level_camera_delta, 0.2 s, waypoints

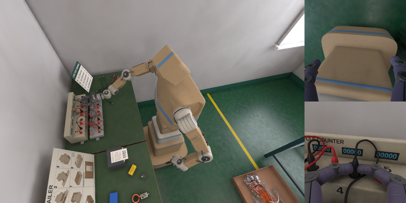R -600 994 727, -91 4 -41, -41 -1 91, 4, tips 0 -11 128, 0 10 130. L 234 1388 364, 6 96 26, -93 15 -32, 126, tips 0 75 146, 0 -74 147. Base. Camera 1890, 2 80 61, 100 -2 0

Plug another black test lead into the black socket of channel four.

R499498500500500500496t500501499i500497499 L500500500500500500500 B500500500
